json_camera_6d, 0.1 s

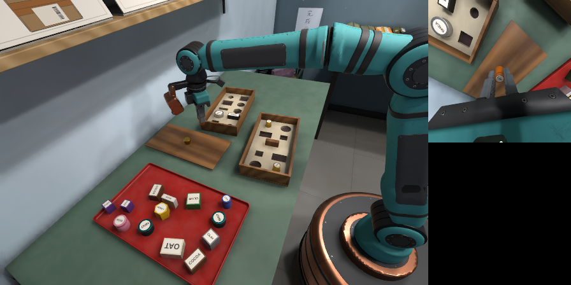R -49 -95 804, 7 75 66, 38 59 -71, 19. Base. Camera 584, -7 -75 -66
{"arm": {"position": [-0.049, -0.095, 0.804], "rotation": [0.923, -0.300, 0.239, 0.377, 0.594, -0.711], "gripper": 0.019}, "base": [0.000, 0.000, 0.000]}

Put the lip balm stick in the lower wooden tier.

{"arm": {"position": [0.001, -0.123, 0.831], "rotation": [0.917, -0.311, 0.251, 0.393, 0.587, -0.708], "gripper": 0.000}, "base": [0.000, 0.000, 0.000]}
